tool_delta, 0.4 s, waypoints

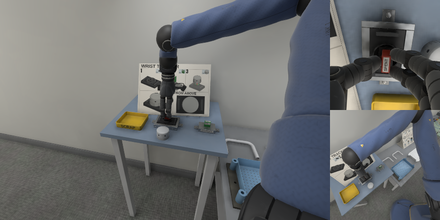R 13 382 632, 0 100 0, -23 0 -97, 12, tips 0 -17 176, 15 17 177, -15 17 177. Head -37 30. Camera 1329, 0 50 87, 100 0 0

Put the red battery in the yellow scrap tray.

R494501474500500499488t500510496i500492497m500492497
